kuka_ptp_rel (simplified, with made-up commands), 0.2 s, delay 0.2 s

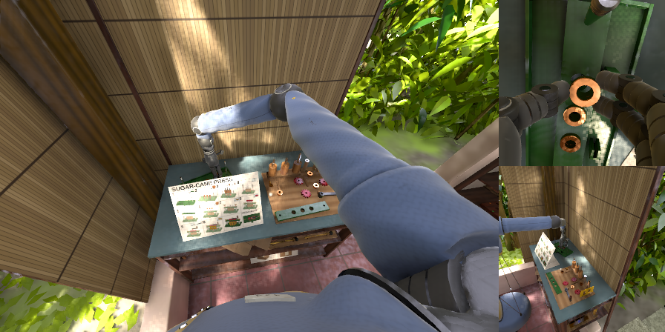R joints 87 7 -116 69 -67 6 -46, 864 38 82, -1 -3 -100, -94 -35 2, 25, tips 0 -23 176, 15 24 178, -15 23 178. Torso joints 876. Base. Head -13 46. Camera 139 -21 873, 68 -15 -72, -22 -98 0

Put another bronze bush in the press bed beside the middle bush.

PTP_REL {A1 -0.28, A2 -0.49, A3 -0.08, A4 -0.94, A5 -0.08, A6 0.45, A7 -0.39}
GRIP(10.1)
